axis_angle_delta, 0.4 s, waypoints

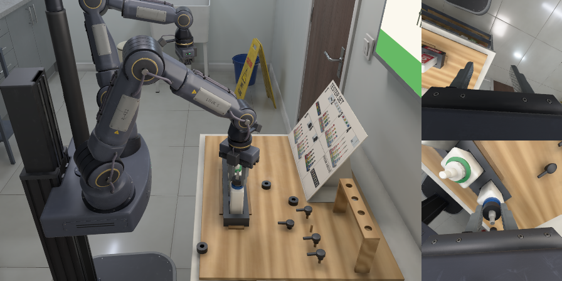R 457 -172 163, -1 0 -100, 78 -63 -1, 32. L 320 329 295, 0 0 -100, -23 97 0, 67. Base. Camera 292 -1119 907, 7 84 -53, 100 -9 0

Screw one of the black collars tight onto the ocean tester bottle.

right position: 0.0 0.0 0.0; rotation: 0.06 -0.97 -0.25 0.6; gripper: 4.7
left position: 0.0 0.0 0.0
base: 0.0 0.0 0.0
